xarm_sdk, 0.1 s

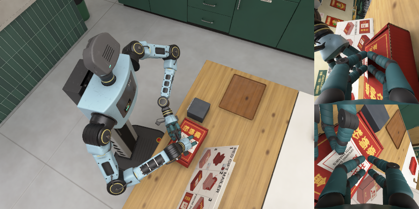R 444 -45 909, 29 60 -74, 73 36 58, 4, tips 18 -10 131, 19 10 131, -19 11 131, -19 -10 131. L 361 -44 904, 55 -78 -29, -36 10 -93, 0, tips 18 7 130, 19 -6 131, -19 -5 129, -19 10 130. Base. Camera 500 -453 2088, -23 44 -87, 95 28 -11
right.set_servo_cartesian([443.8, -45.3, 908.7, 142.0, -19.3, 130.9])
right.set_gripper_position(31)
right.move_thumb(18.2, -10.5, 131.5)
right.move_index(18.6, 9.8, 131.1)
right.move_middle(-18.6, 10.8, 131.4)
right.move_ring(-18.6, -10.4, 131.2)
left.set_servo_cartesian([361.2, -43.8, 904.2, -107.6, -13.4, -140.9])
left.set_gripper_position(0)
left.move_thumb(18.3, 7.3, 130.4)
left.move_index(18.6, -5.6, 130.7)
left.move_middle(-18.6, -4.8, 129.5)
left.move_ring(-18.6, 9.8, 129.9)
base.move(0.0, 0.0, 0.0)

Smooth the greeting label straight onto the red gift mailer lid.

right.set_servo_cartesian([443.8, -45.4, 904.2, 142.0, -19.3, 130.9])
right.set_gripper_position(33)
right.move_index(18.6, 10.1, 131.2)
right.move_middle(-18.6, 10.5, 131.3)
right.move_ring(-18.6, -10.3, 131.3)
left.set_servo_cartesian([358.1, -43.1, 904.8, -107.6, -13.5, -140.9])
left.set_gripper_position(4)
left.move_thumb(18.3, 4.5, 129.0)
left.move_index(18.6, -1.8, 128.9)
left.move_middle(-18.6, -4.0, 129.0)
left.move_ring(-18.6, 8.8, 129.6)
base.move(0.0, -0.1, 0.0)
